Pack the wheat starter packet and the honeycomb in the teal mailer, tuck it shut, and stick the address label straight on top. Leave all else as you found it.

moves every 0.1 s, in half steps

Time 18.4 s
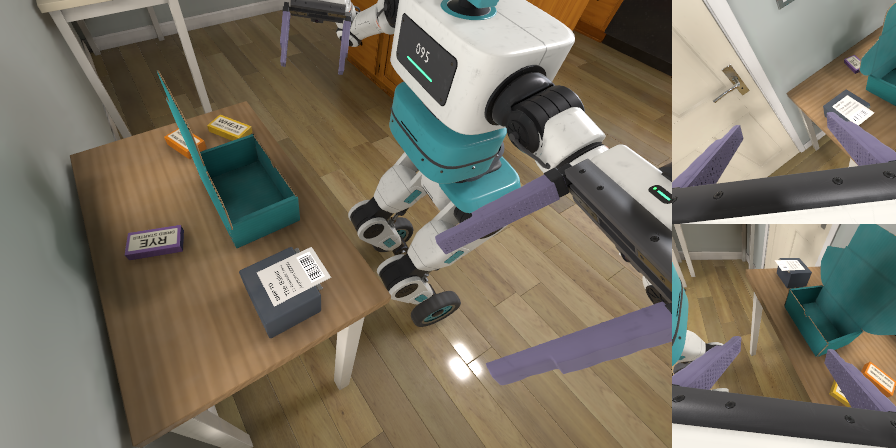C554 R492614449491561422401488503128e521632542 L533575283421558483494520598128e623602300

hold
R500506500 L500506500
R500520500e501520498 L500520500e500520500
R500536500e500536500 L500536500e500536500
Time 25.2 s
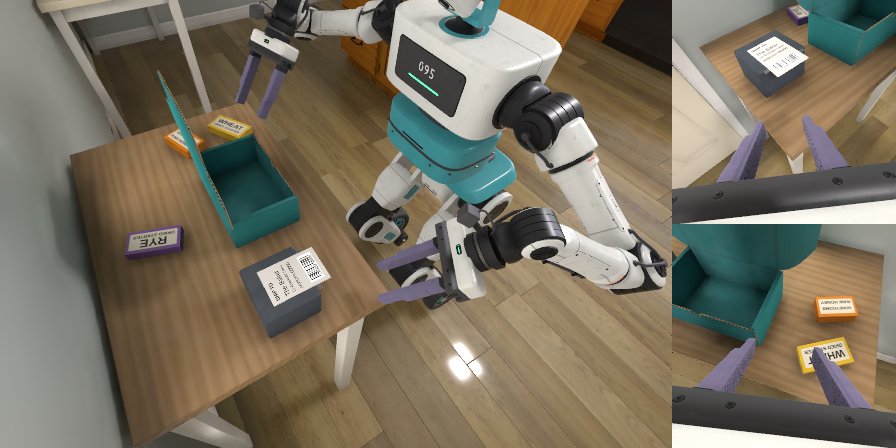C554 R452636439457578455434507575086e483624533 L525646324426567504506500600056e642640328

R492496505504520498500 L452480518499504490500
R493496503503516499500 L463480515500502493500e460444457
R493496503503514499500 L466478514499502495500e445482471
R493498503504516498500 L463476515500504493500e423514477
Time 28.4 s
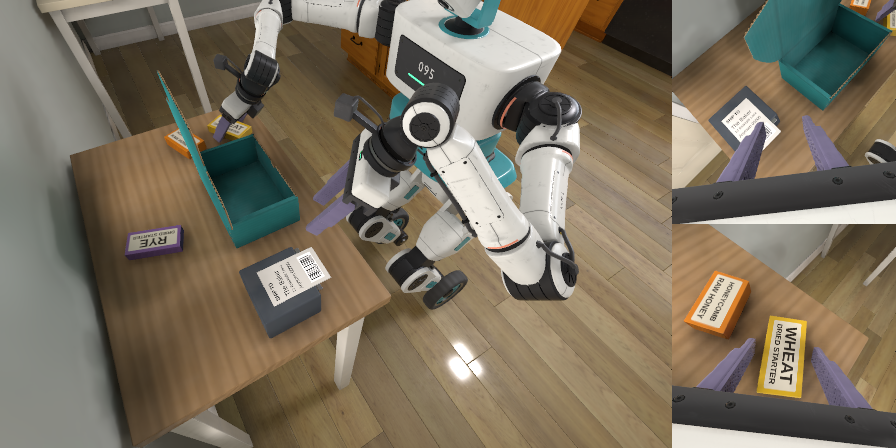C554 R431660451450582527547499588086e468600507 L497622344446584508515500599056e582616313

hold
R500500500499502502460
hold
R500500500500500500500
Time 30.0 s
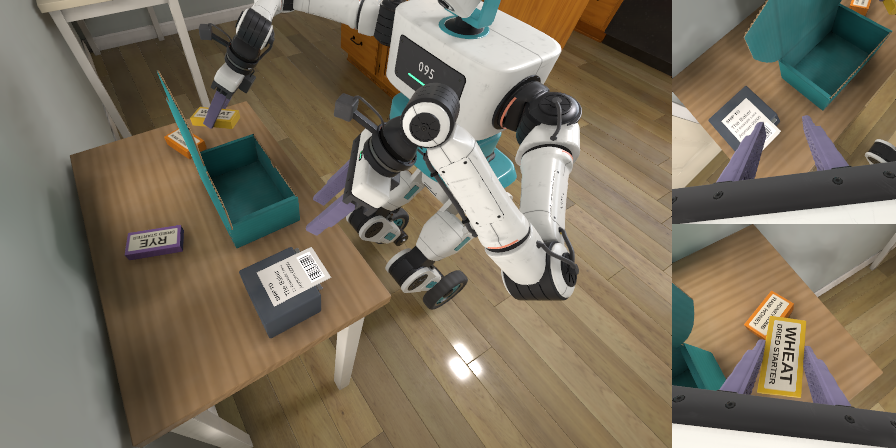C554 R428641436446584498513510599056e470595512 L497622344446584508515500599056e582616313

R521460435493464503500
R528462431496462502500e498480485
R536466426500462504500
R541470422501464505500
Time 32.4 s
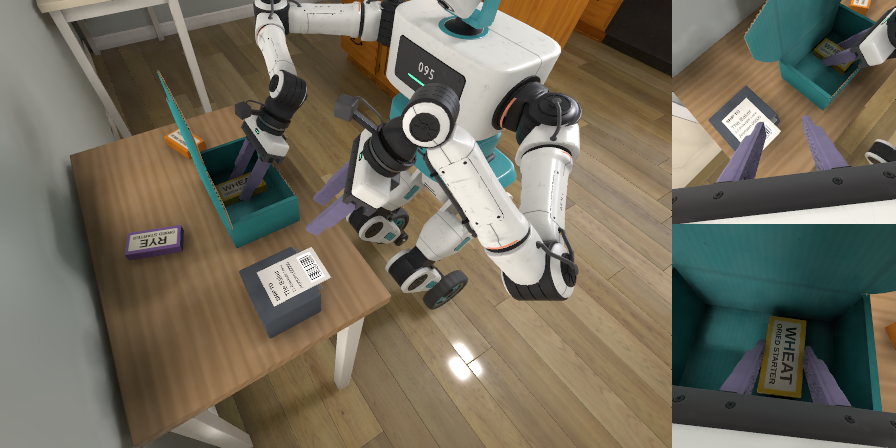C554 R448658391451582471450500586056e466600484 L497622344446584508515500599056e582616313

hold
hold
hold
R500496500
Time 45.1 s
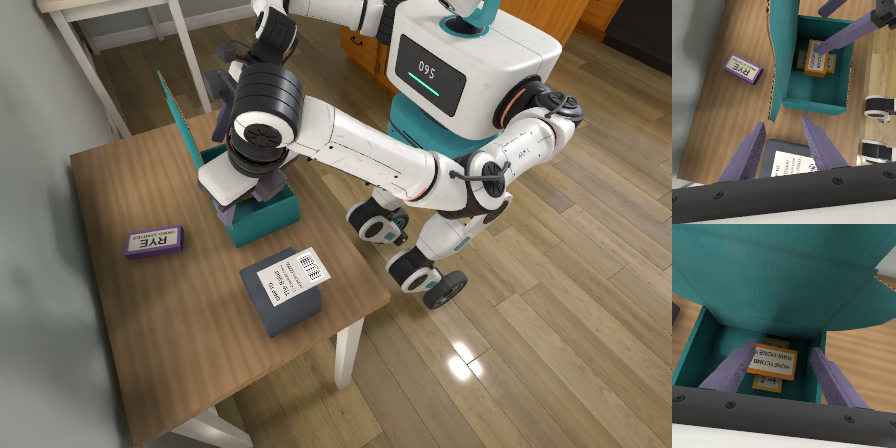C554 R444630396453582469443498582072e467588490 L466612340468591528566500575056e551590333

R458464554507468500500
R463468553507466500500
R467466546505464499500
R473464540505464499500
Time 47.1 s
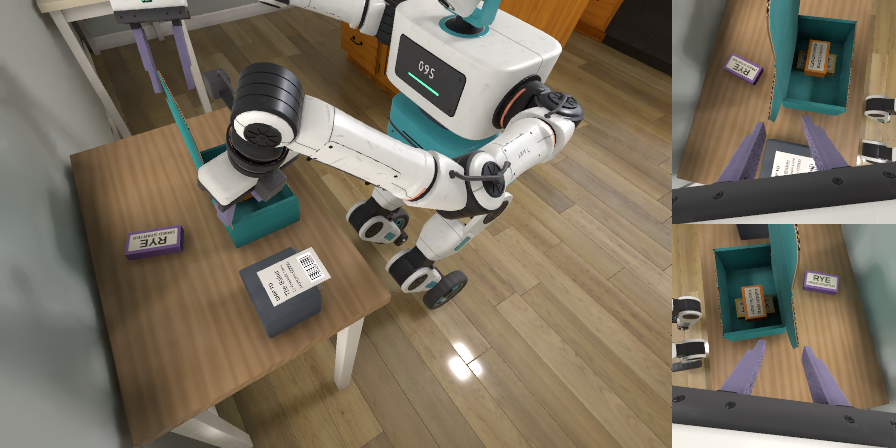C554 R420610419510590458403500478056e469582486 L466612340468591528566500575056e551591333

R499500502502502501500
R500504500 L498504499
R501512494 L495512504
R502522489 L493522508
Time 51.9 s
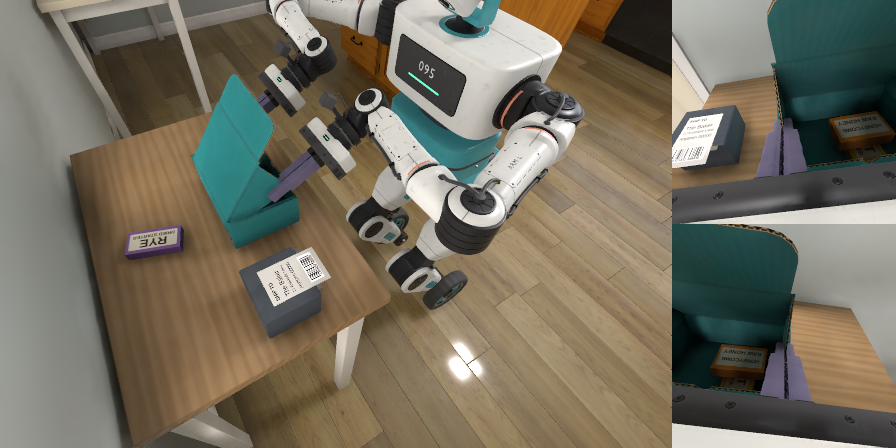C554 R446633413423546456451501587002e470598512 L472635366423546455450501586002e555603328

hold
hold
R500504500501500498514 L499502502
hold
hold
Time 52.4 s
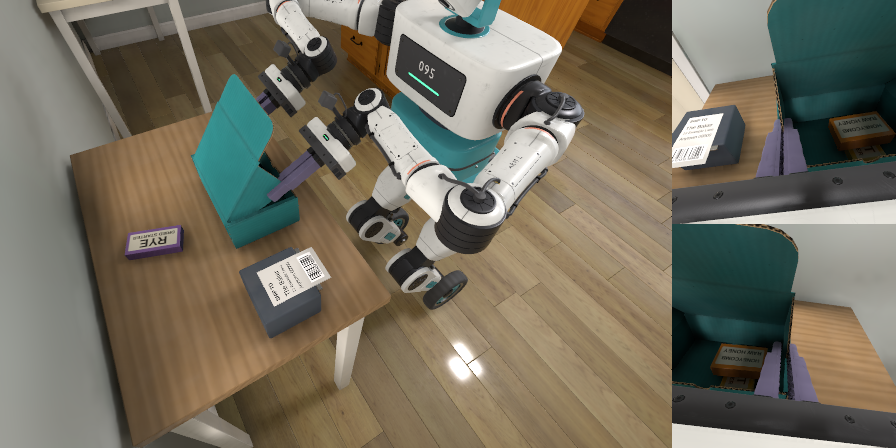C554 R446633413423547456451501587016e470598512 L472635366424546455450501586002e554603328

hold
R502498501501500498500
R515496509507498492500
R530496520511494486500
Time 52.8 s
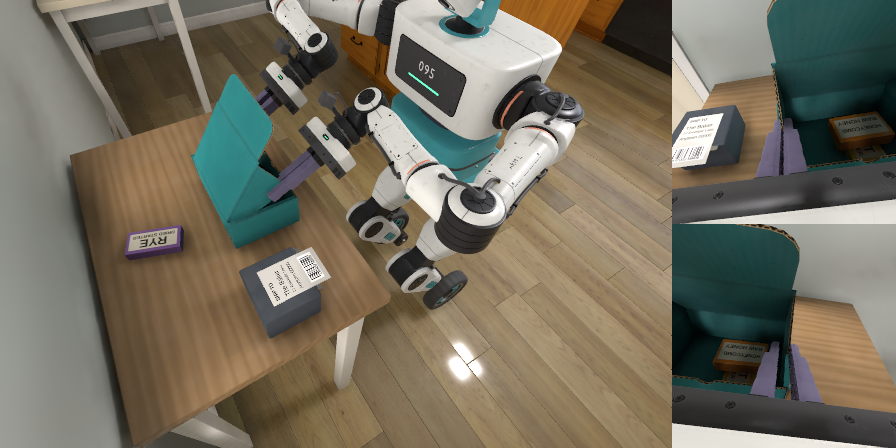C554 R449633415427553456449500586016e470596514 L472635366424547455450501586002e554603328

R530494528514486481500
R523492531515478479500
R508488533514472481500
R493484535512470484534
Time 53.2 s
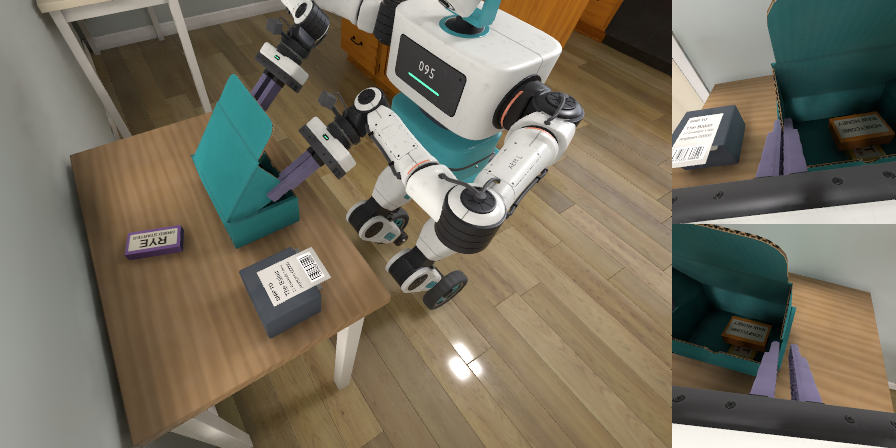C554 R452631421442566452435500576016e475594525 L472635366424547455450501586002e554603328

R485478536509466489500
R484472535507464492500
R481466531508464495500
R482462526508464495540
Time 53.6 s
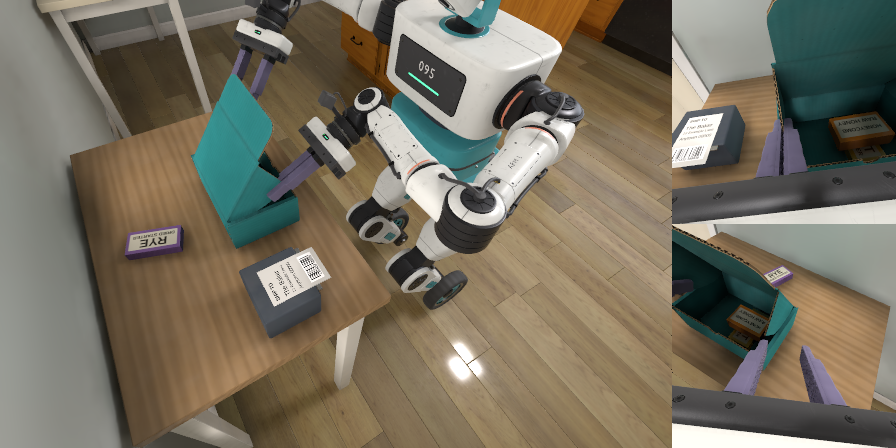C554 R448624428460572442417500556060e484596538 L472635366424547455450501586002e554603328

R483456516505464496538
R484452504503464495500
R486448489500464496500
R486444480499464495500
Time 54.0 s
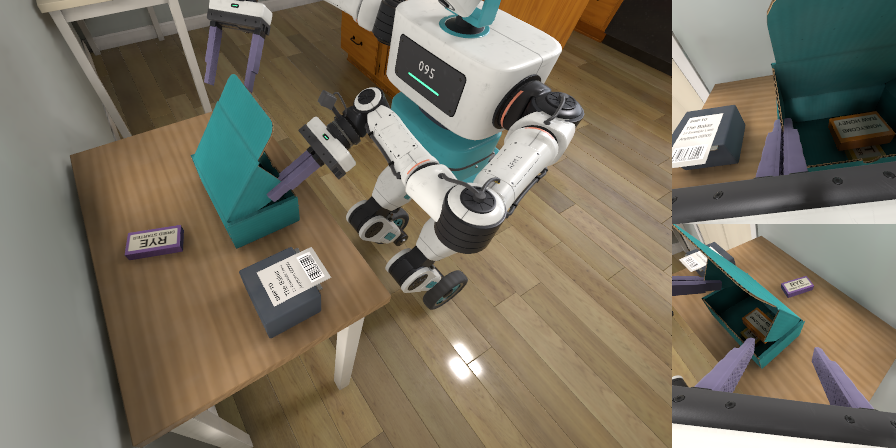C554 R445613428480573435405503532088e483594537 L472635366424547455450501586002e554603328

R485442479499464495500
R486442477500464496500e469470446
R487444476499464497500
R487446471498464496500
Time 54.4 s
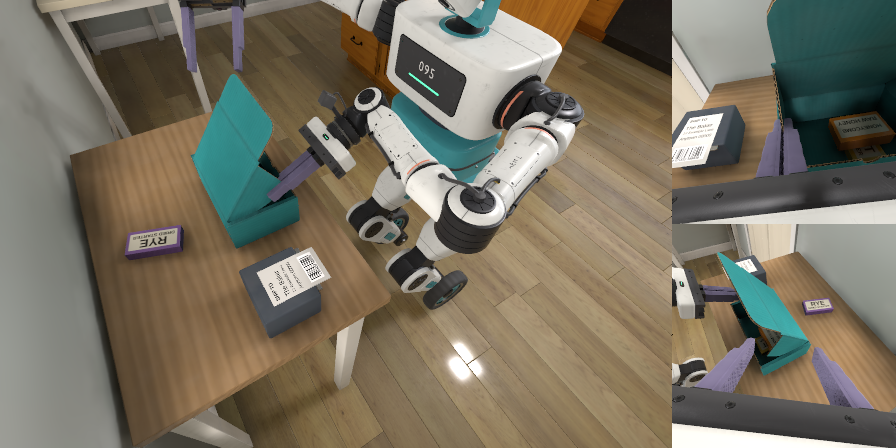C554 R442600423502573432400507504088e477589525 L472635366424547455450501586002e554603328

R495460462499464495500
R502472450499464495500
R511486436498466496500
R515496425498466496500
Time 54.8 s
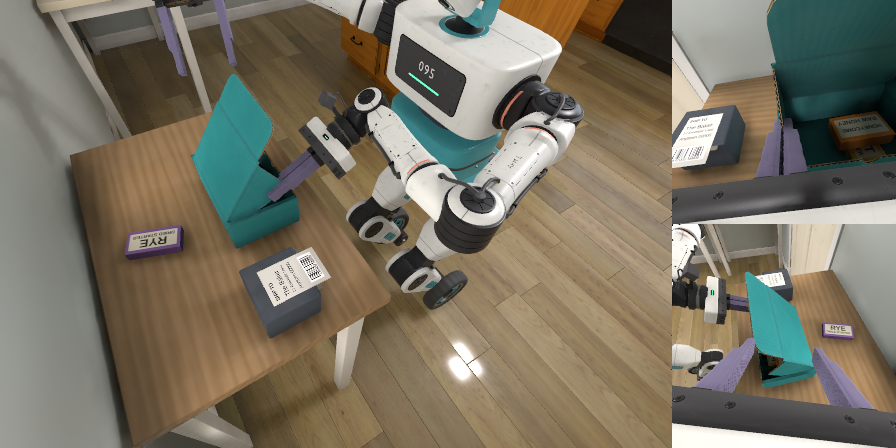C554 R443594411524572435403511476088e470584506 L472635366424547455450501586002e554603328

R518502420499464495500
R522504417500466496500
R527510418499472497500
R531518425498480499500
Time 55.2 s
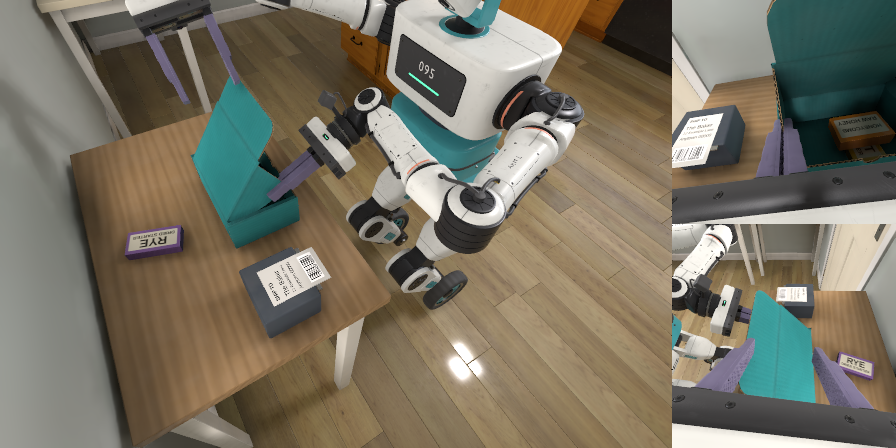C554 R449596393542570443413514453088e470581481 L472635366424547455450501586002e554603328

R530524458498488499500
R530524490
R525524508
R523526512500500500500 L500502500
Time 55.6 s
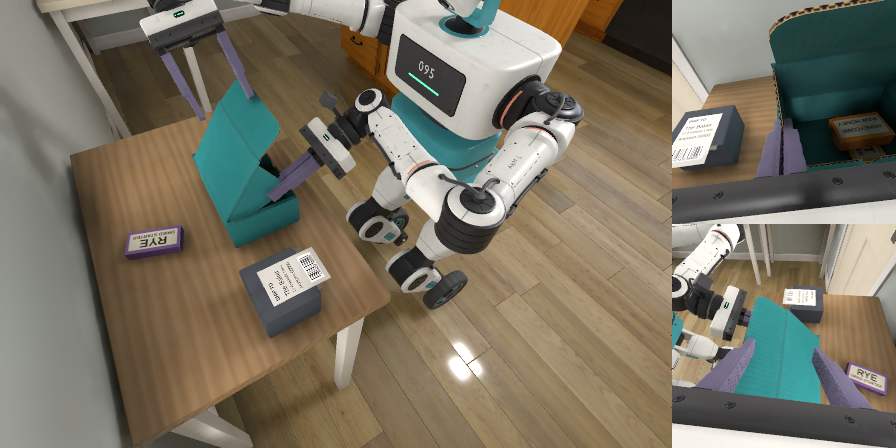C554 R455601391544570444414514450088e469585481 L472635366423546455450500587002e555603328

R519530511
R515534509
R512536507
R509538505e496514521
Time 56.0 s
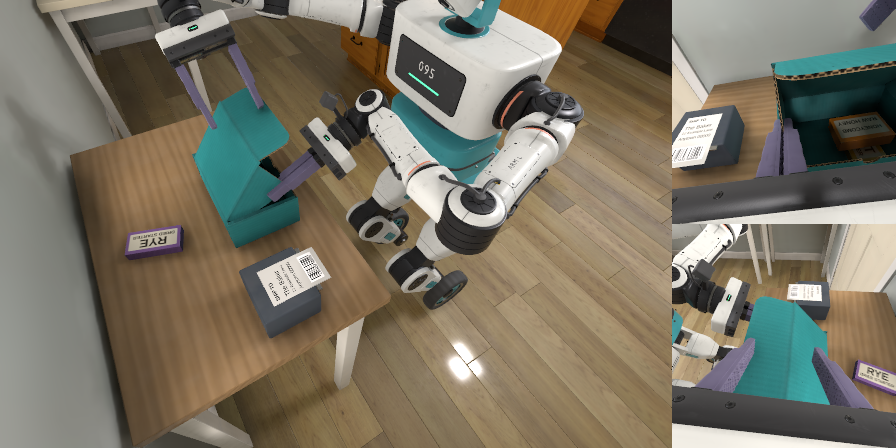C554 R458608392544570444415514450088e467590487 L472635366423546456450500587002e555603328

R502540504
R499540502
R494538499499500506500
R489536495497500510500
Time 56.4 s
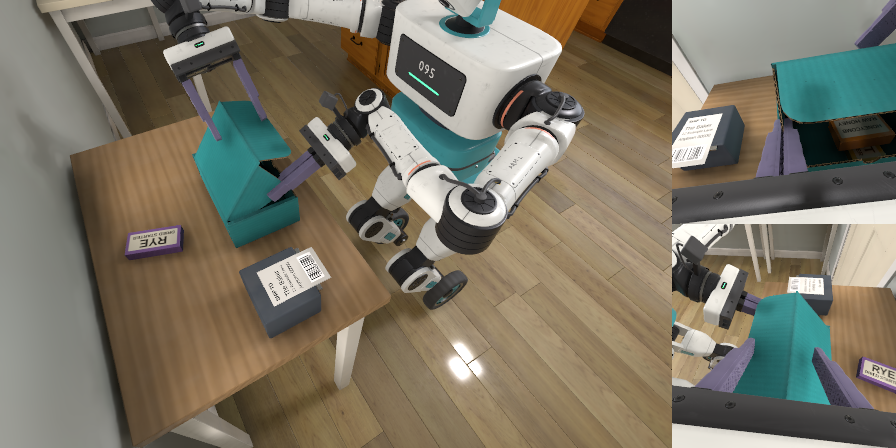C554 R458615392543570443414512450088e467593490 L472635366423546456450500587002e555603328

R485534493497500510500
R482532491498500508500
R480530490499500502500
R478530489502500497488
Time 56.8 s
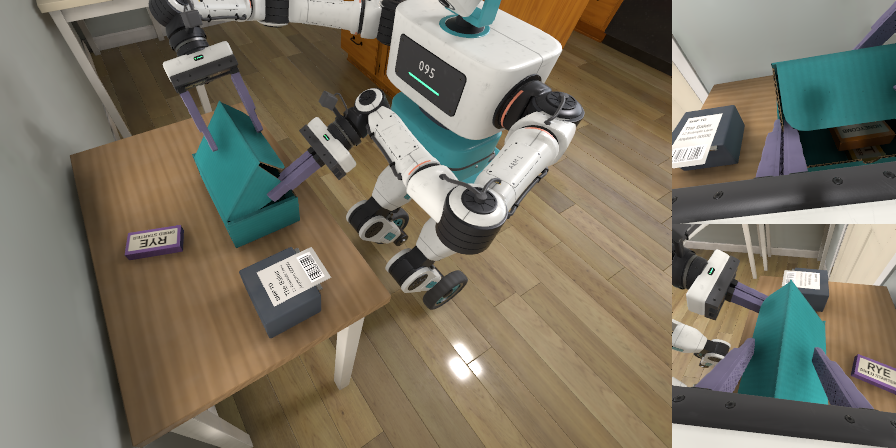C554 R455621390542570442414509449088e466596490 L472635366423546456450500587002e555603328

R484524492502500501500
R489516495500502504500
R490512497
R490510497
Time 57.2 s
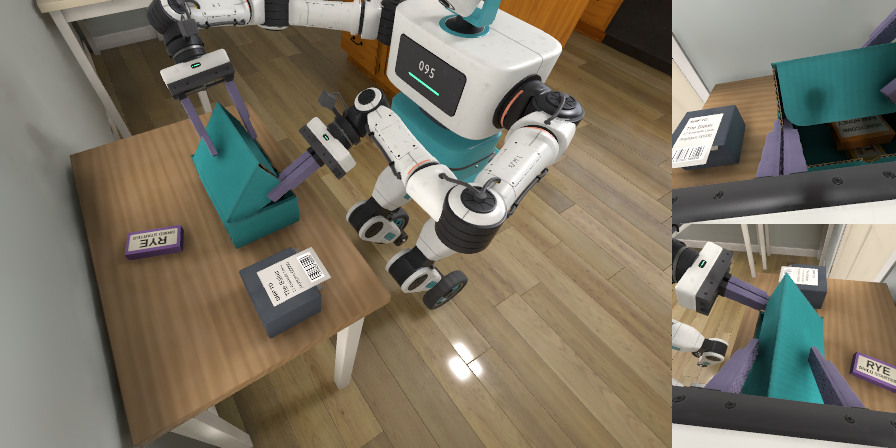C554 R454623389542570442414509449076e466597488 L472635366424547455450501586002e555603328

R492508498503500499500
hold
hold
R497502501499502502500
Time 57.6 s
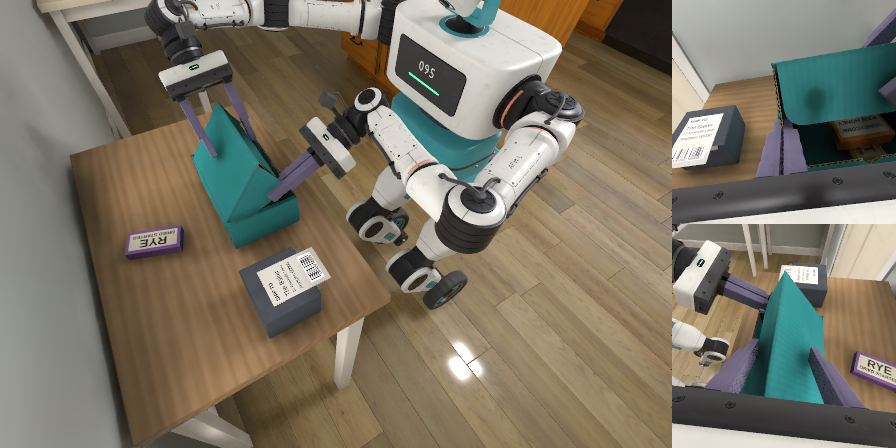C554 R453624389542570443415510449076e466597487 L472635366424547455450501586002e554603328

hold
hold
L499502502501500498514
hold
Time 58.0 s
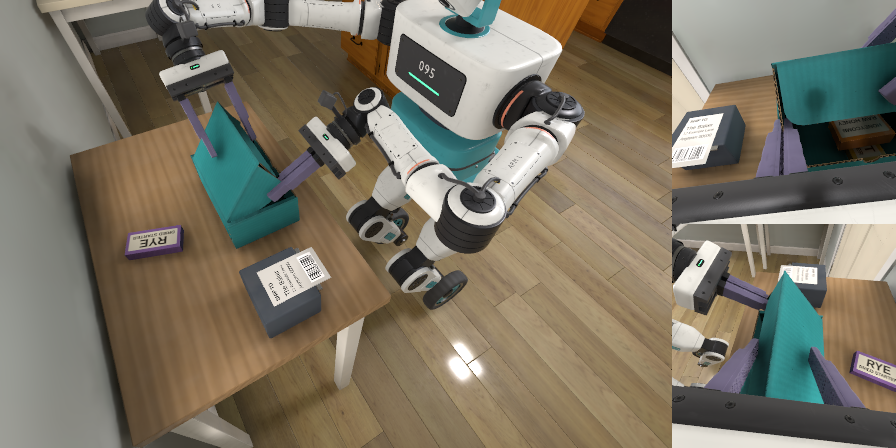C554 R453624389542570442414509449076e466597488 L472635366424547455449501586002e554603328

hold
hold
hold
hold
L503500499
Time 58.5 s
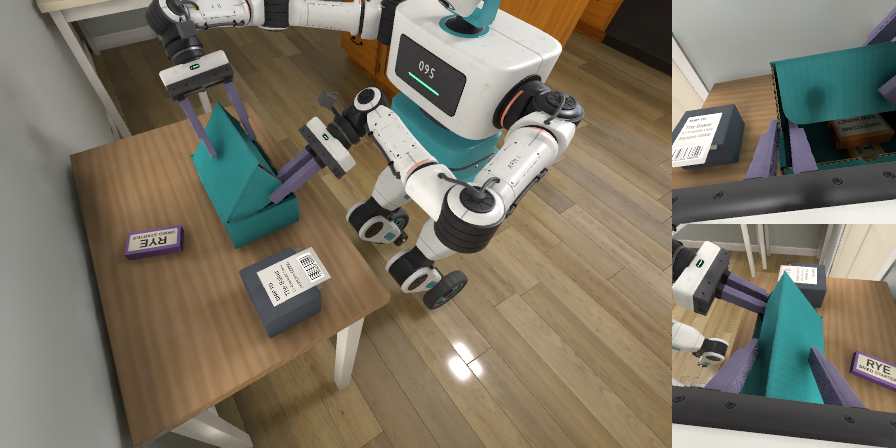C554 R453624389542570442414509450076e466597488 L472635366424547455450501586016e554603328

Re500498500 L516498508506502494500e504480498
L532496517511502486500e508460495
L537492516511510478500
L537492508510518476500
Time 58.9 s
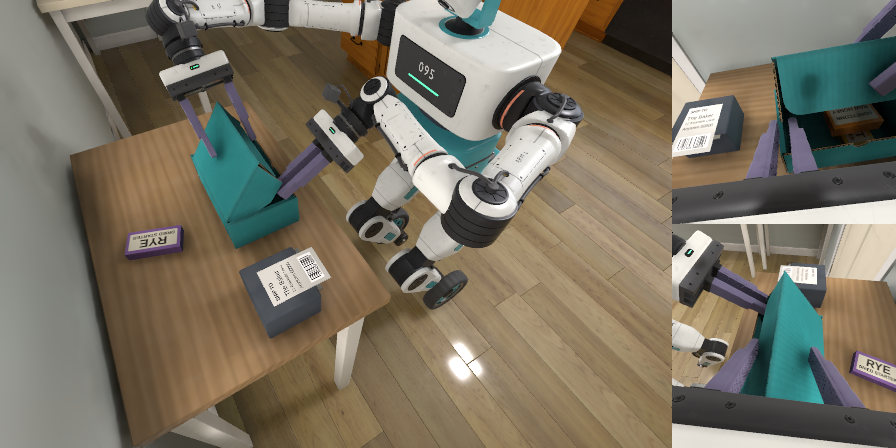C554 R453624389542570442414509450077e466597488 L478634369427557461453500588016e557597326

L532488489511524478500
R498504499 L526486476506530483522
R502512501499500506500 L523488470499530486500
R505520503494500510500 L523494470492528486500
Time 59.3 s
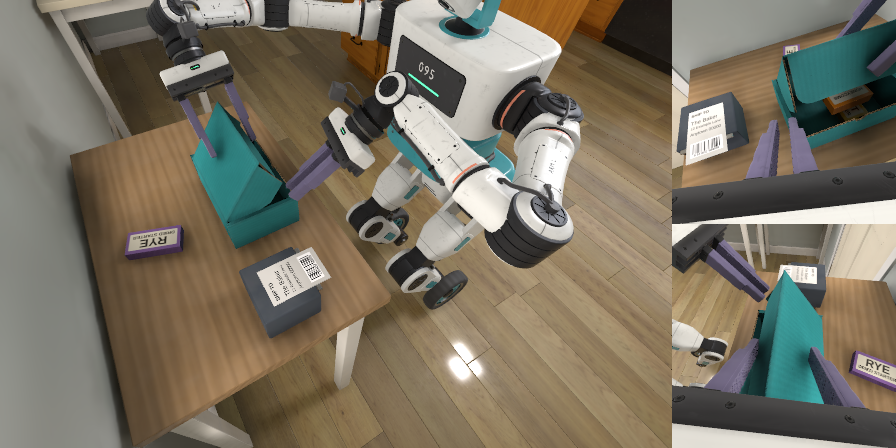C554 R453624389540571442414507449077e466597489 L484632365430568478472502596022e571595317

R510528506490500517500 L519500472482526487500
R512534507489500522500 L515504472475524487500
R514536508487500525500 L514506473474522489500
R512538507487500525500 L515506472474520489500
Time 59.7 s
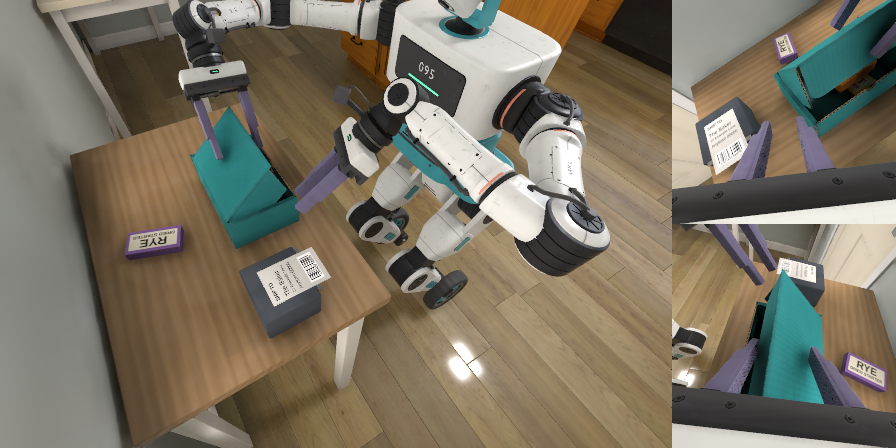C554 R456630391526569433414485451077e467603504 L489632358433571480494522597038e580594313

R512536507488498523500 L515506472474520489500e523484493
R510532506491498518500 L515506472474520489500
R510524506500500504500 L514506473474520489500
R512516507508500491515 L514506473474522489500
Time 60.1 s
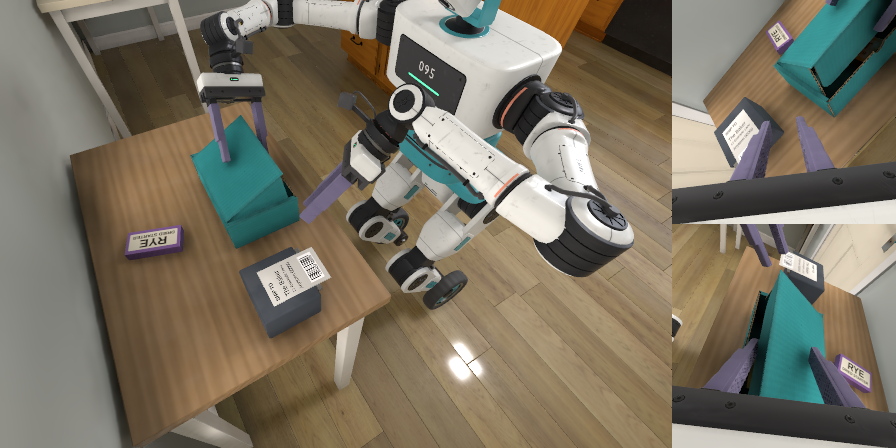C554 R457634392519567428417472452077e469605509 L492633353435572476509539592038e584591312

R519512511512498484500 L515504472474522489500
R526512516514498481500 L517504473474520489500
R521514512515500476500 L516504474473520491500
R510516506516500474500 L514504473473522491500
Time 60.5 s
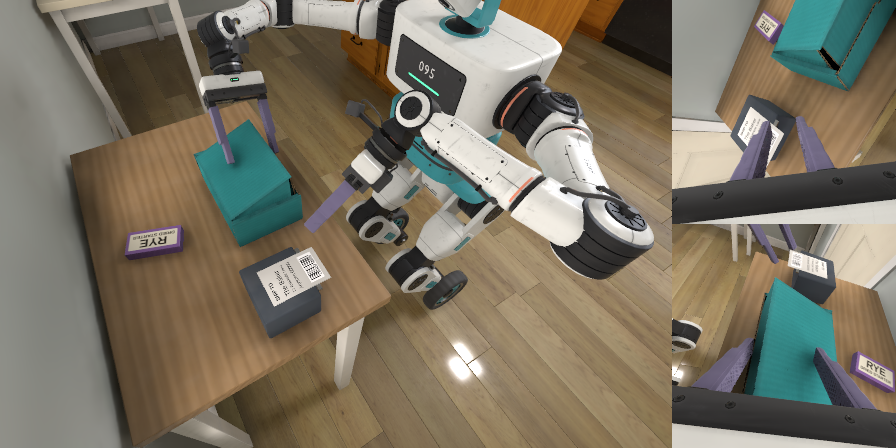C554 R461635394527570434414486450092e468604508 L495634347437572472527555579038e589591311

R506516501516498474500 L514506473474522489500
R504516500516498477500 L514504473476520490500
R504516500516500477500 L514504473476520490500
R503514499515500476500 L515504472474520489500
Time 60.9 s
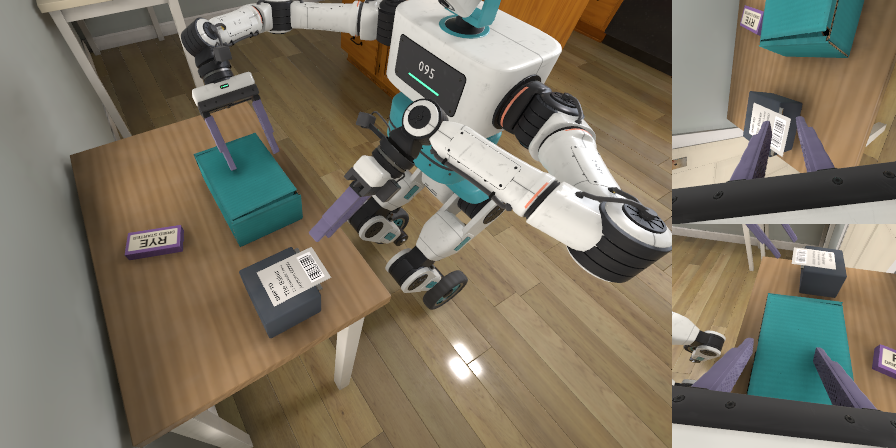C554 R461638394539570441414506450092e467605501 L499635341437571468544566561038e594591310

R502512501509500485500 L515504472474522489500
R502506501e498492492 L514504473474520489500
R502492501 L512504477477516491500
R497472505504500498460 L508502484484514492500
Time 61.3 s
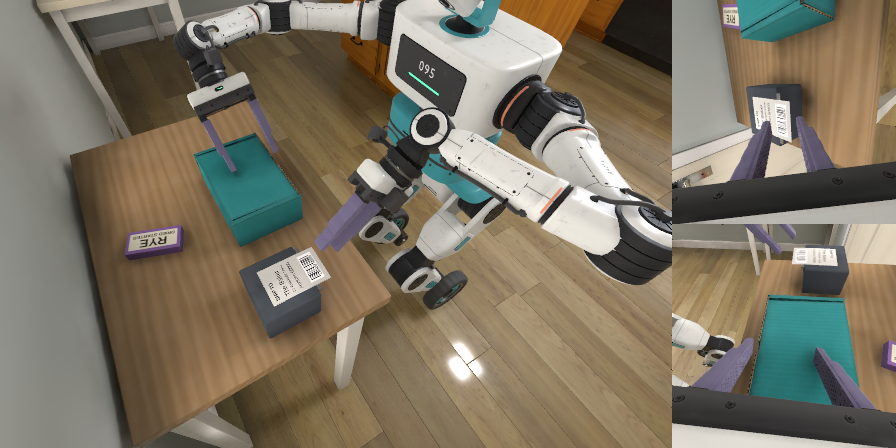C554 R461637394544570443414513450092e466603498 L502636336438570464557572540038e599591309

R475458515504500505460 L505502491491508495500
R452458529505498510460
R437466539506498513460
R429470543505500515480
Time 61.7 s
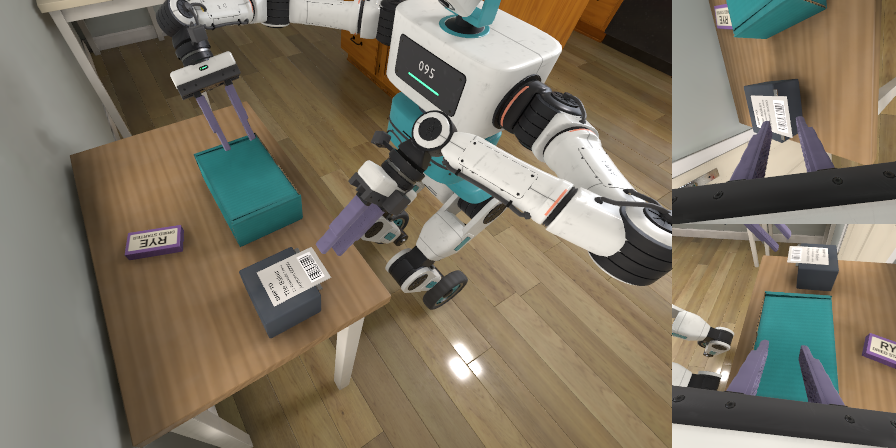C554 R450628401539575447414508450038e467596496 L502636334438570463560572535038e600591309

R426470544507500516500
R429470543507498516500
R440476536506498513500
R456482527505500510500
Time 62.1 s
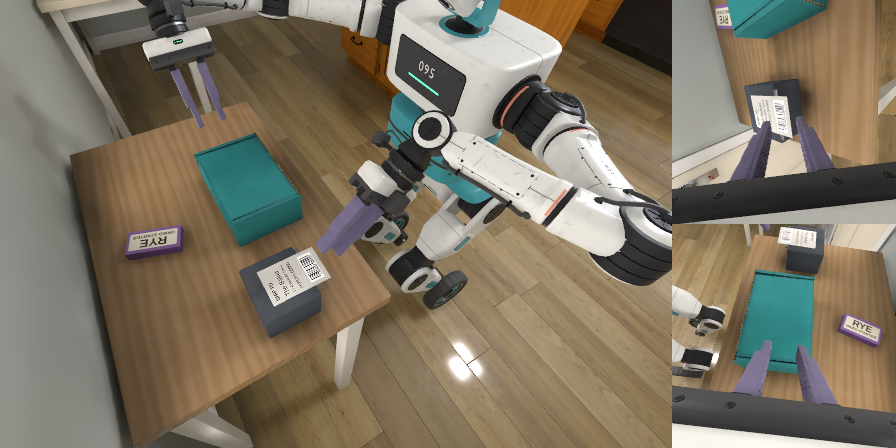C554 R437623409532580450414502449038e467592493 L502636334438570463560572535038e600591309

R476490513503500507500
hold
hold
hold
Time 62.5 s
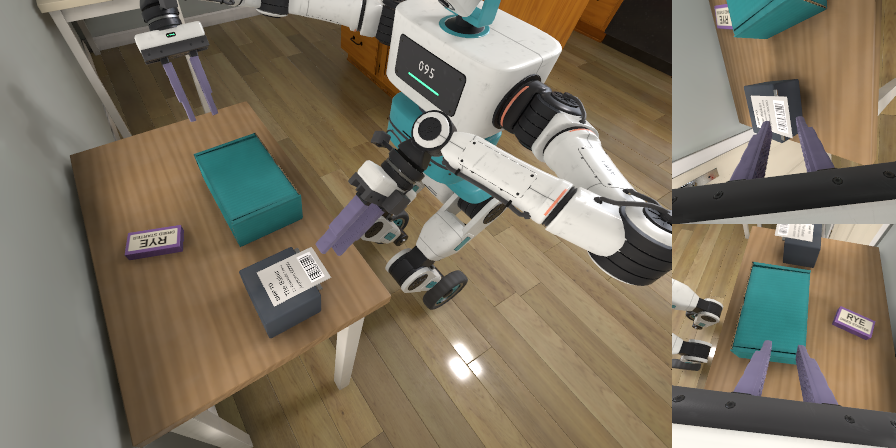C554 R434621411530582451414500449038e467590492 L502636334438570463560572535038e600591309

L490510494
L479522488
L475528487
L475524487
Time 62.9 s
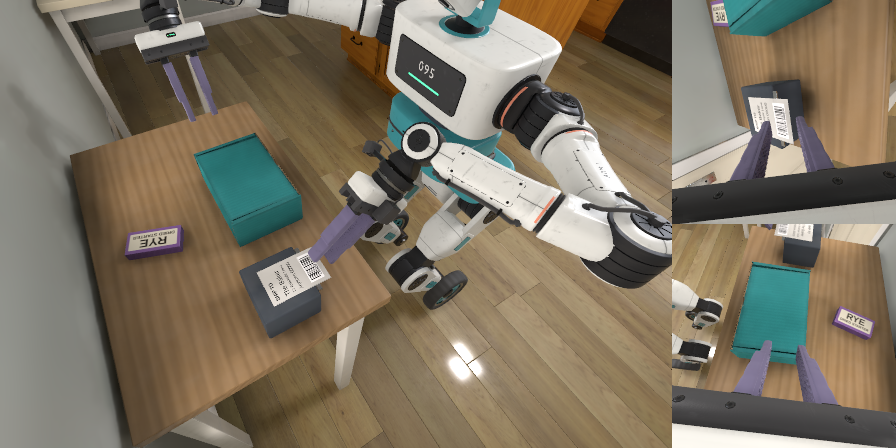C554 R434621411529582451414500449038e467590492 L497641332438570463560572535038e597593309

L477516488e490498501
L481504489e496496500
L486490492e497494501
L493484496e500494500
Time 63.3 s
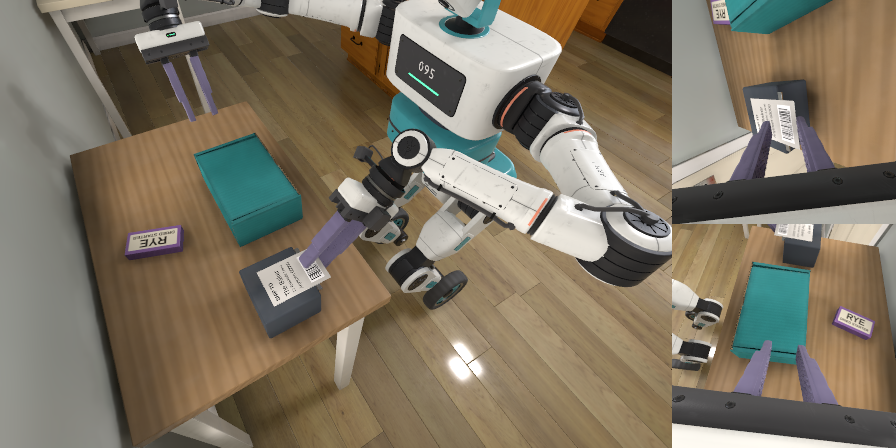C554 R434621411529582451414500449038e467590492 L495641330438570464560571536038e596592310

L495486497
L495494497499500502500
hold
L497500498499500502462
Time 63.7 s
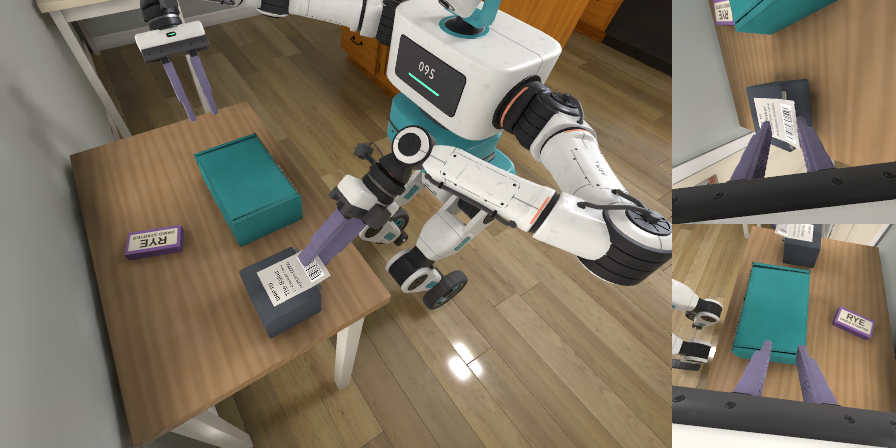C554 R434621411529582451414500449038e467590492 L495639330438570464560572535038e596592310

L497500498
hold
hold
hold
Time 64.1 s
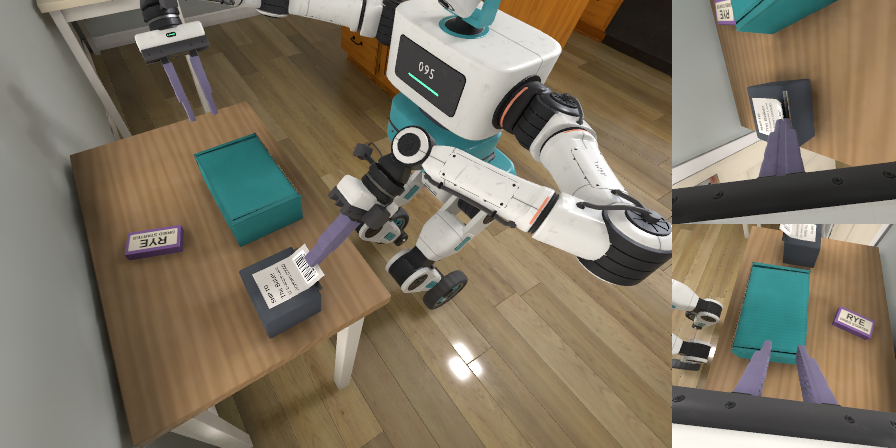C554 R434621411529582451414500449038e467590492 L494639330438569463560572535000e596592310

hold
L503502502
L503492502
L505478503
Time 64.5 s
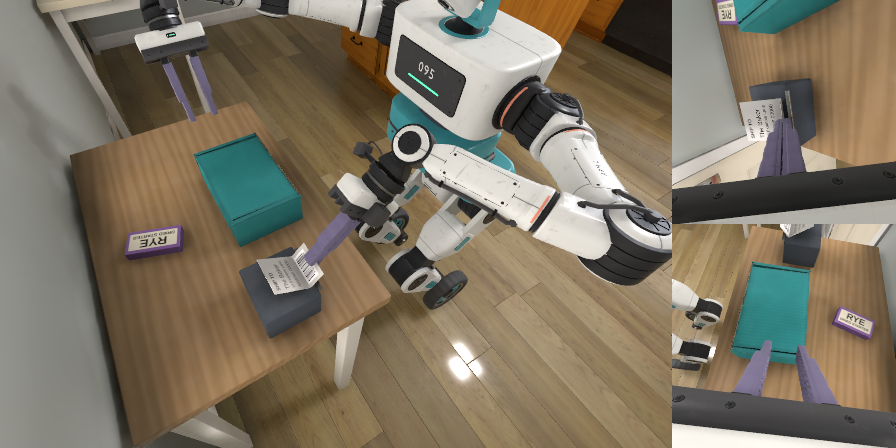C554 R434621411530582451414500449038e467590492 L494637330438569463560572535000e596591310

L507464504
L512458507
L515450509499500502500
L519444511498500503500
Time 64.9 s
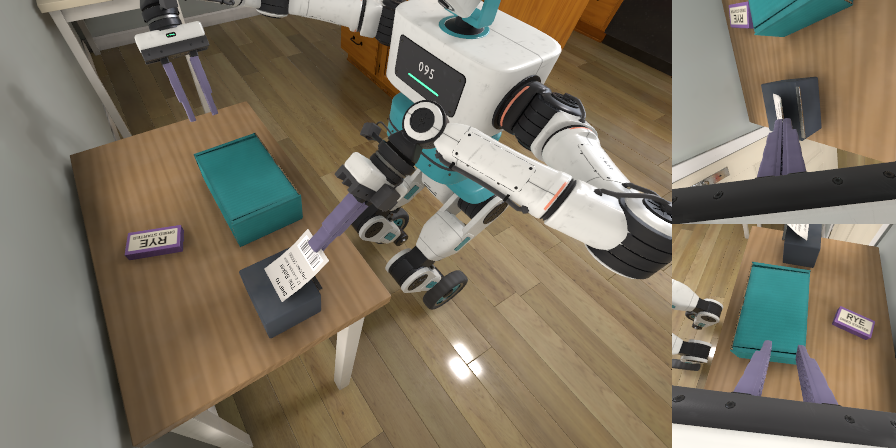C554 R434621411530582451414500449038e467590492 L497627332437568463559573535000e598588310

L514434520497500505500
L499430532496500507500e484462511
L473454556496500507500e443458521
L450484578497498505500e407464530
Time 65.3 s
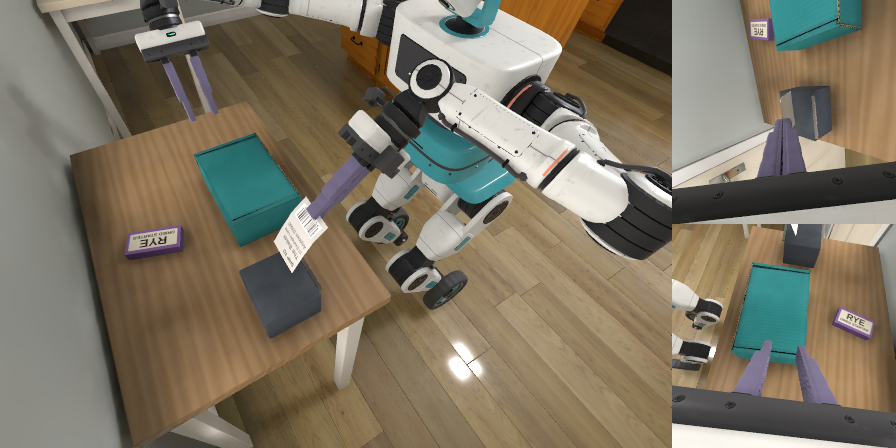C554 R434621411529582451414500449038e467590492 L494615341434564461556577533000e593581313

L438498586498498503500e391470541
L437500588498500503500e394474550
L439498589497500505500e400480556
L439500589497500505500e407482565
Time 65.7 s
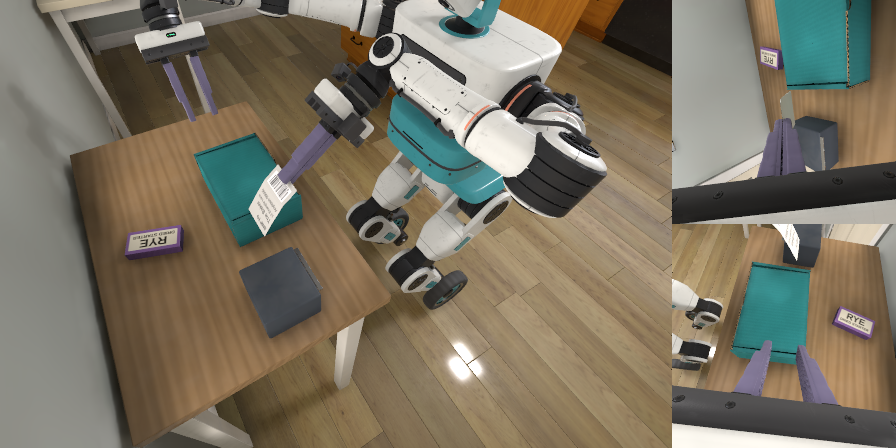C554 R434621411529582451414500449038e467590492 L480615361433562459553579532000e570575323

L439500589e414484572
L439502589498500503500
L440508587499500506500
L442514584499502506500
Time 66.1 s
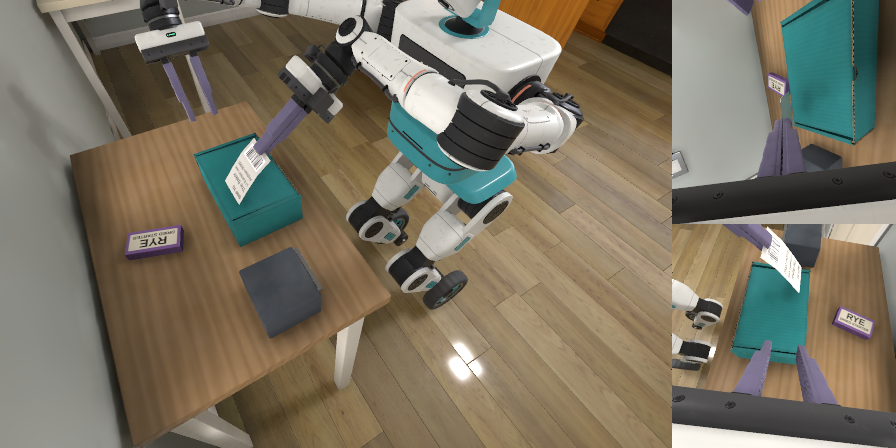C554 R434621411529582451414500449038e467590492 L467617380431559458551581531000e551573341

L449514572497502505500
L460514558
L479508531
L492502509
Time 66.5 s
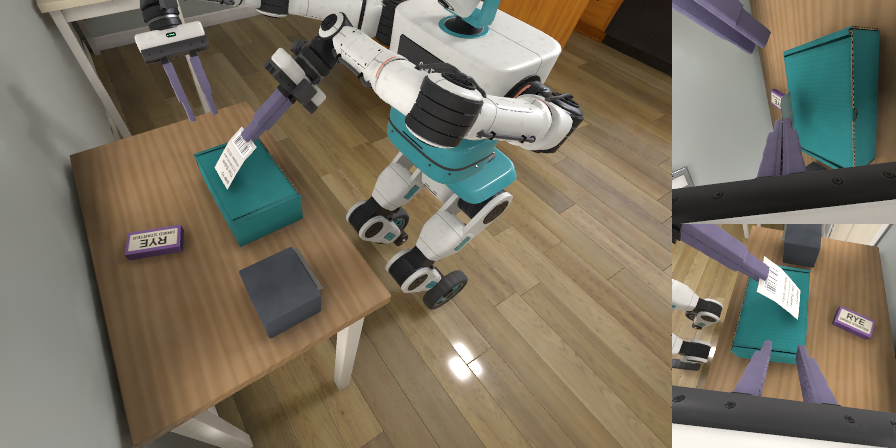C554 R434621411529582451414500449038e467590492 L460619390430558457550582529000e542574353

hold
hold
R512504484499500502500 L500516500
R525510463 L503530499
